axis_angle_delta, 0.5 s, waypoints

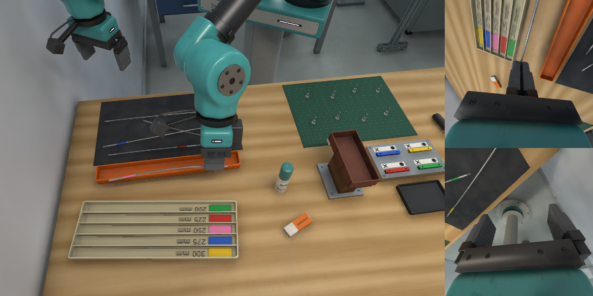R 688 -225 131, 0 0 -100, 0 -100 0, 94. L 853 129 106, 32 8 -94, -86 -40 -32, 2. Camera 1127 255 605, -52 -21 -83, -37 93 0

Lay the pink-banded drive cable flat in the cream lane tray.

left position: 7.9 4.3 -2.3; rotation: 0.36 -0.89 -0.29 6.8; gripper: 0.0
